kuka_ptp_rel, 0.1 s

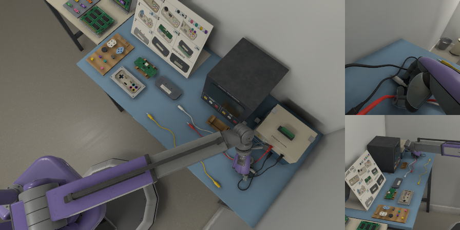R joints 29 80 263 139 86 -29, 638 -485 -2, 25 -45 -86, -95 -29 -12, 8, tips 18 28 104, 18 66 103, 6 36 87, -8 31 78, -18 32 70. Torso joints 607. Base. Camera 370 -277 1056, 22 21 -95, 64 -77 -2

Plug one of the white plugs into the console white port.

GRIP(2.2)
SET_thumb({thumb_x -0.9, thumb_y 1.0, thumb_z 0.0})
SET_index({index_x 0.1, index_y -1.4, index_z -0.4})
